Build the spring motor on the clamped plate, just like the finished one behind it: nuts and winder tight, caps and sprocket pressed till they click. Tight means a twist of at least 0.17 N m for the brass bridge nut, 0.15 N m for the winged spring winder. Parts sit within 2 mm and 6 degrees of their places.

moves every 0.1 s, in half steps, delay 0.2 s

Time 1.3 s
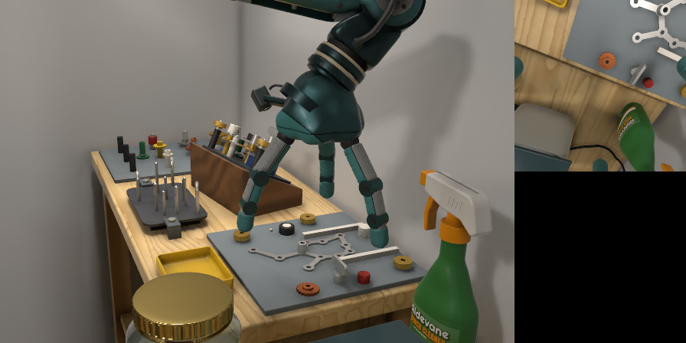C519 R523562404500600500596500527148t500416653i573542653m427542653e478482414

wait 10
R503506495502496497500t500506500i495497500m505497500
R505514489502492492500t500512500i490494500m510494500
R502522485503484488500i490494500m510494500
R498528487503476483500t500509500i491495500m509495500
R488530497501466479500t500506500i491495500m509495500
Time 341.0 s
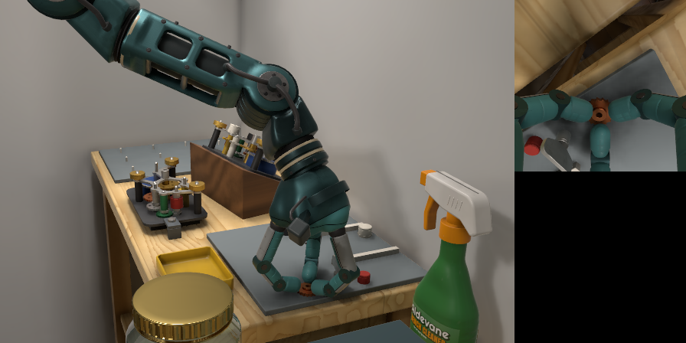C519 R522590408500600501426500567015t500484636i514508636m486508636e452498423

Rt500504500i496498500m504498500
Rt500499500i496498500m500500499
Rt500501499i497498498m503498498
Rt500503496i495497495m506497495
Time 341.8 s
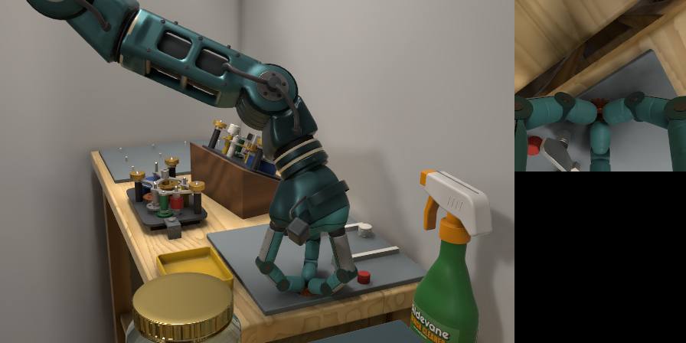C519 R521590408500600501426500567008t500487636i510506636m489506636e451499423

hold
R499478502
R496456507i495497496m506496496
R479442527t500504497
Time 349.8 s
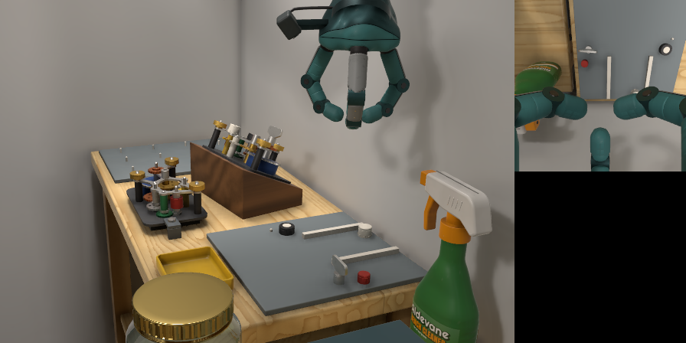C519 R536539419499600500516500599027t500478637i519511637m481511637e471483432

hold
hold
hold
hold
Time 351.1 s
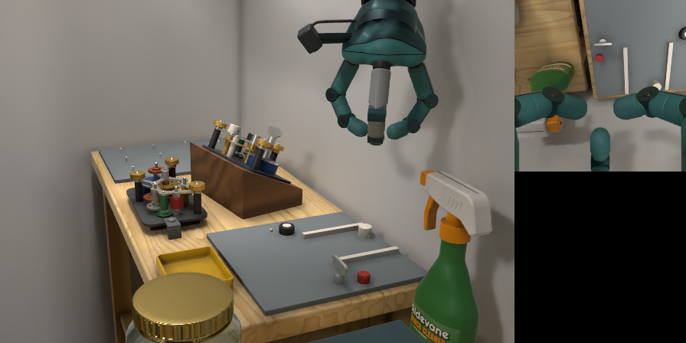C519 R541545415500600500524500597027t500478637i519511637m481511637e480480429

R500538500e500544500
R500544500e500544500
R500546500e500544500
R500542500e500544500
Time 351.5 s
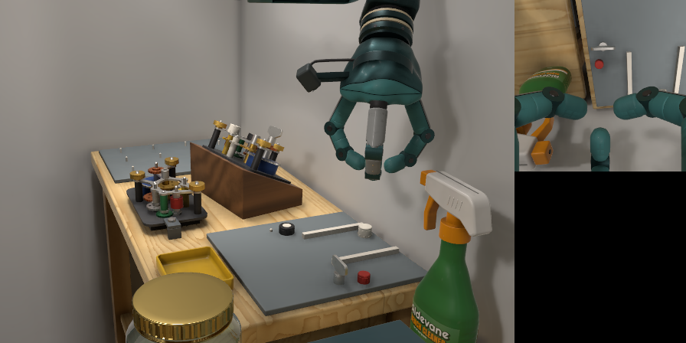C519 R541555415500600500524500597027t500478637i519511637m481511637e480488429

R500540500e500544500
R500542500e500544500
R500544500e500544500
R500544500e500544500
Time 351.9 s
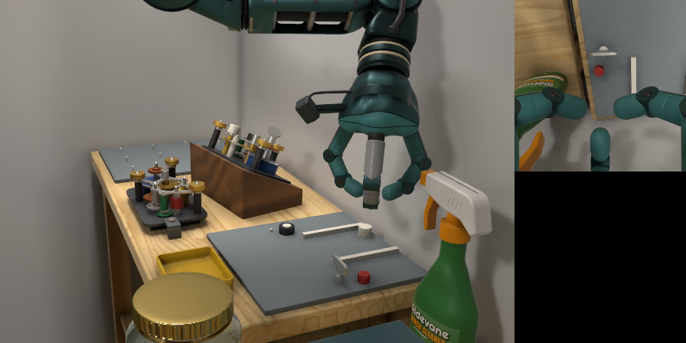C519 R541564415500600500524500597027t500478637i519511637m481511637e480498429

R500542500e500544500
R500542500e500544500
R500542500e500544500
R500536500e498546499
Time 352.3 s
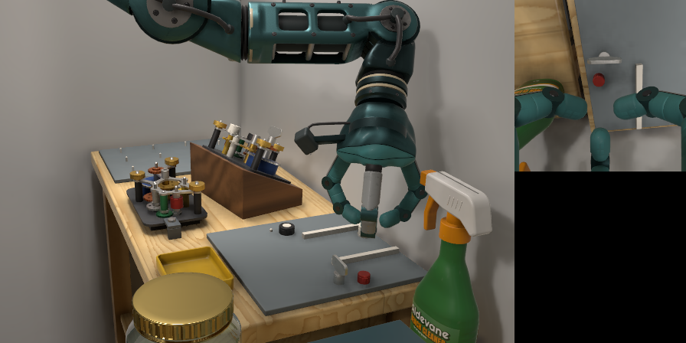C519 R541573415500600500524500597027t500478637i519511637m481511637e480507429

R500526500e497542501
hold
hold
R500500500
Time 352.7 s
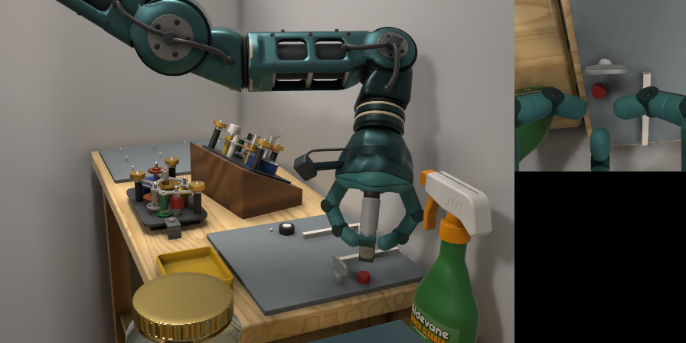C519 R541581415500600500523500597027t500478637i519511637m481511637e480516429

hold
hold
R499518497t500502500i499499500m501499500
R496534495501502498500t500502499i498499499m502499499
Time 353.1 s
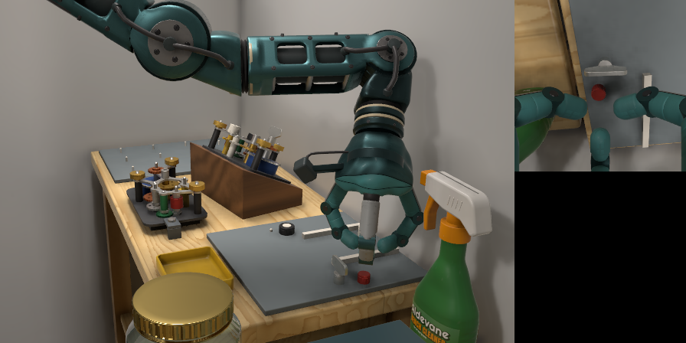C519 R541581415499600500524500597027t500478637i519511637m481511637e480516429

R493540496t500504498i495497497m505497497
R495536497t500501499i499499499m501499499
R498522499t500503499i497498498m504498498
Rt500499502i501501502m499501502
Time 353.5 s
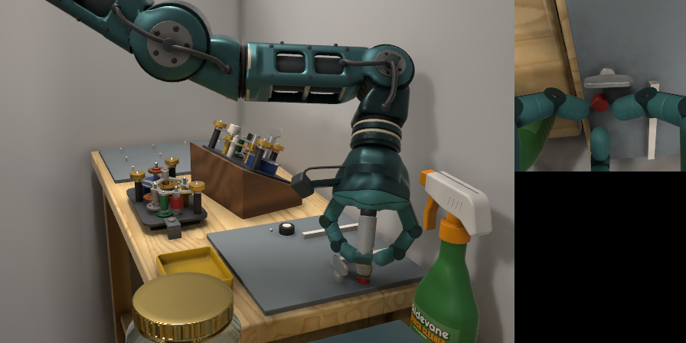C519 R540587415500600500524500597023t500480636i517510636m483510636e480517428

Rt500501500i499499500m501499500
Rt500501501i500500502m500500502
Rt500505500i497498501m503498501
Ri497498501m503498501
Rt500504500i496498500m504498500
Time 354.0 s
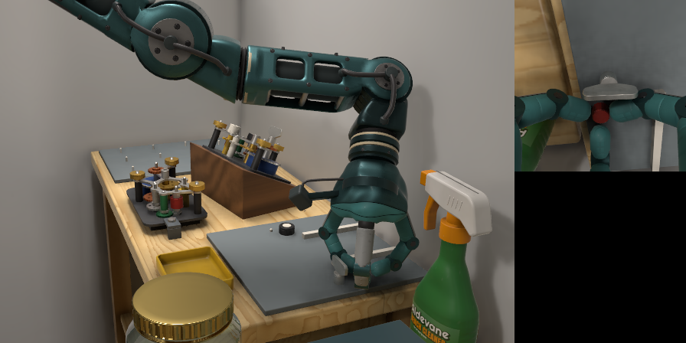C519 R540589414500600500524500597019t500482636i516509635m485509636e480516428

Rt500504500i496497500m505497500
Rt500504500i496497500
Rt500500499i498499498m502499498
Rt500502497i495497495m504497495
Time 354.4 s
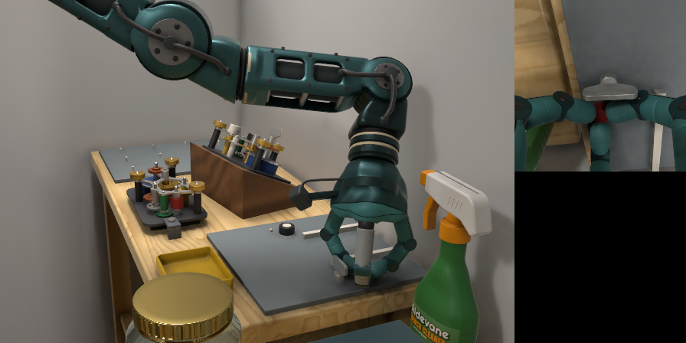C519 R540589414500600500524500597011t500487636i513507637m488507637e480516428

hold
hold
Rt500504498m505497497
Ri495497496m506497496
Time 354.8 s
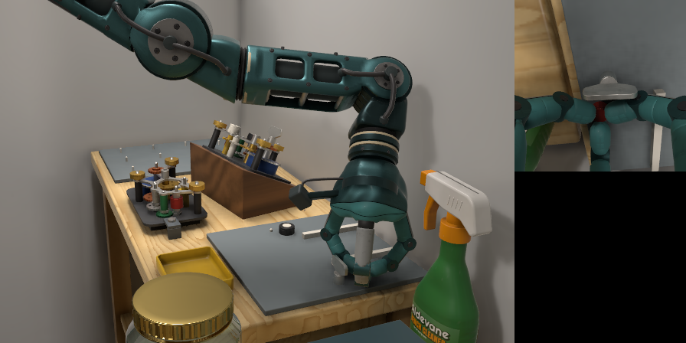C519 R540589414500600500524500597011t500486636i512507636m488507636e480516428

Rt500505497i494496496
R500498500i493496495m507496495
R499478502
R494454506
R474442519498496499500
R455446531500490500500
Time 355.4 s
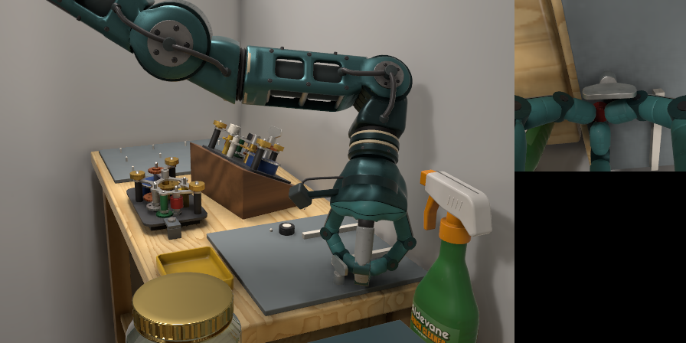C519 R540588414500600500524500597011t500486636i512507636m488507636e479517428

R443462540500472500500
R440478543498454499500
R427488549499446497500t500506496i493495495m508495495
R416488556499446497500
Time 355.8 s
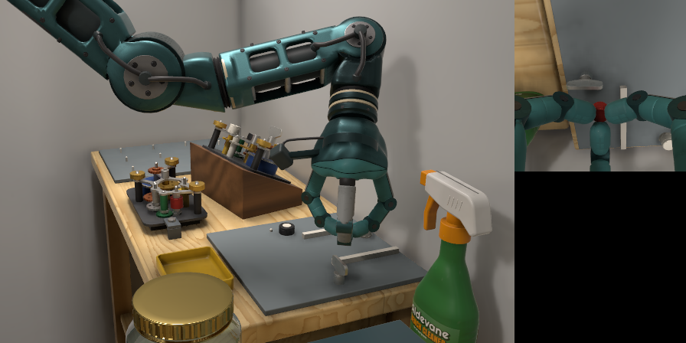C519 R533577420501600500516500599011t500486636i512507636m488507636e470528431

R408486561499448497500
R409486564499448497500
R410486562499450497500
R412486563499450497500
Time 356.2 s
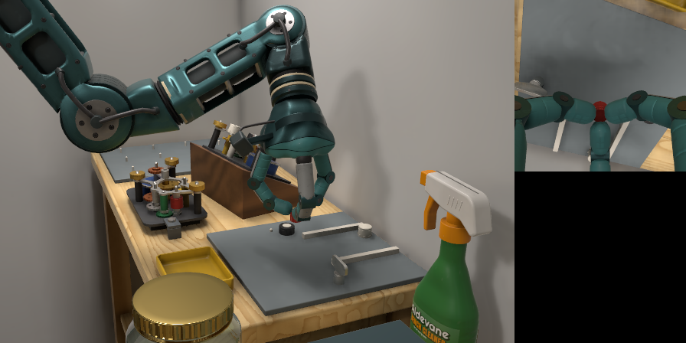C519 R516574431504600500478501597010t500486636i512507636m489507636e451542435

R410484562499450497500
R410486562499448497500
R410486562501448498500
R413486561499450502500
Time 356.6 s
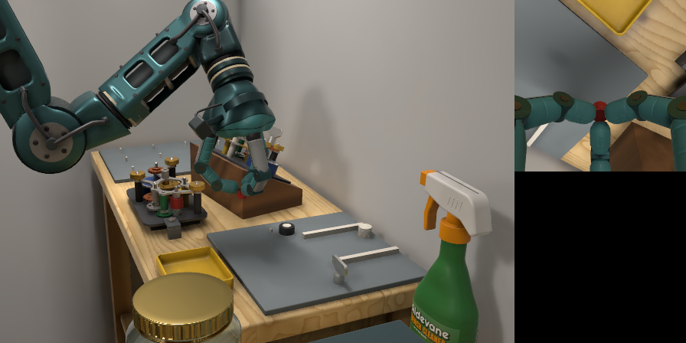C519 R498571445506600501445503583010t500486636i512507636m489507636e434549436

R423490556498452508500
R438496547496456514500
R458514533497472512500
R476530520i493495495m507494494
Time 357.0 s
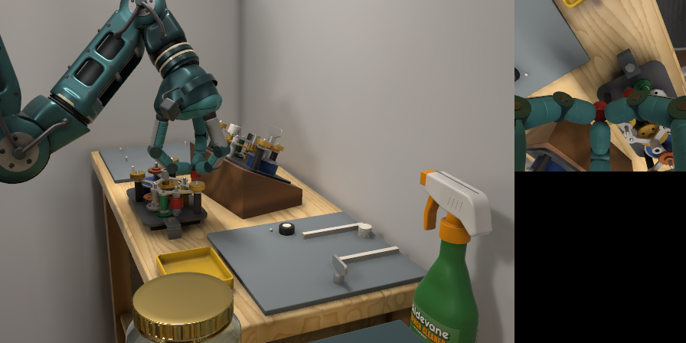C519 R480568457505600501419504558010t500486636i512507636m489507636e422552435

R488526509
R495512504500500500500i493495495m507494494
Ri493495495m507494494
Ri493495495m507494494
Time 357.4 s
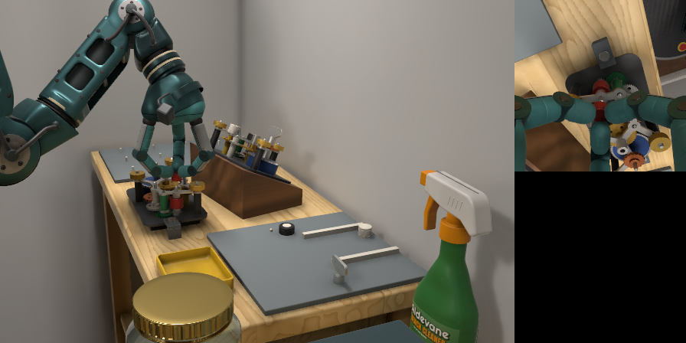C519 R474572462500600500412500547010t500486636i512507636m489507636e418553434

Ri493495495m507494494
Ri493495495m507494494
Ri493495495m507494494
R499504497502500501500i493494495m507494494
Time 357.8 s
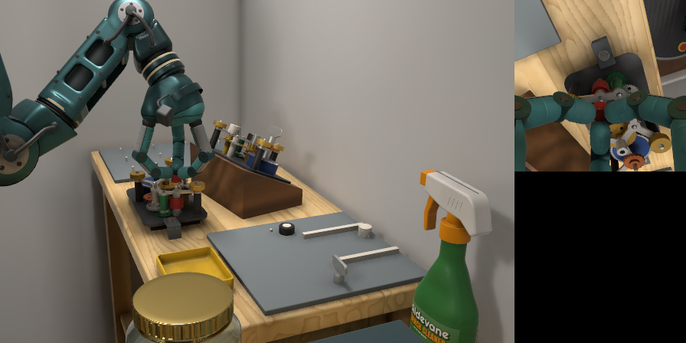C519 R474573462500600500412500547010t500486636i512507636m489507636e418553434

R499508497i493494495m507494494
R501510498i493494495m507494494
R500510500i493494495m507494494
R500510500i493494494m507494494
R500510500i493494494m507494494
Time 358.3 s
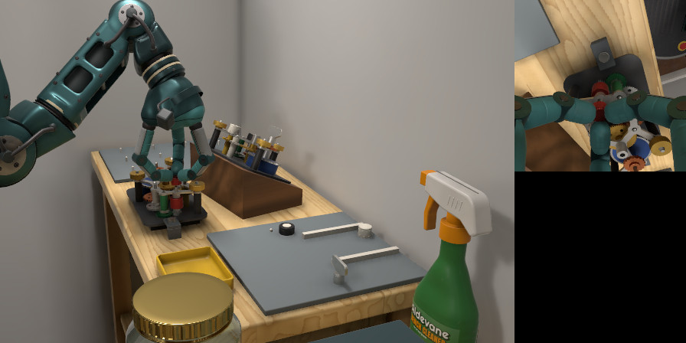C519 R474574462500600500412500547010t500486636i512507636m489507636e418553433

R500510500i493494494m507494494
R500510500i494494495m507494495
Ri494494495m507494495
Ri494494495m507494495
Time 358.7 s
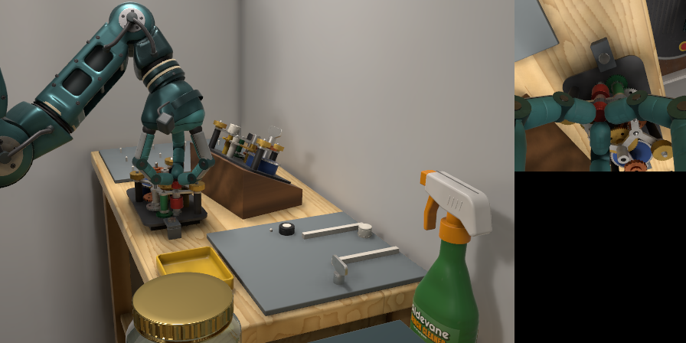C519 R474575462500600500412500547010t500486636i512507636m489507636e417553432

Ri494494495m507494495
Ri494494495m507494495
R500502500t500510493i489491491m512491490
R500506500t500516487i481487482m519487481
